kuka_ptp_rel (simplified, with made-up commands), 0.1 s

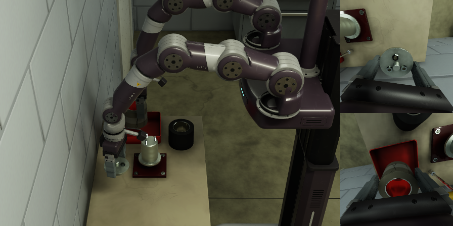R joints 1 65 18 76 0 22 -1, 499 -194 122, -1 0 -100, -1 100 0, 93. L joints 0 72 -2 75 0 34 -15, 561 184 174, 1 0 -100, 26 97 0, 83. Torso joints 909. Base. Camera 385 1450 1367, 0 -79 -61, -100 0 0

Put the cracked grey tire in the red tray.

R: PTP_REL {A1 -0.01, A2 1.73, A3 -0.01, A4 -1.33, A5 -0.01, A6 -0.39, A7 0.02}
R: GRIP(53.9)
L: GRIP(73.0)
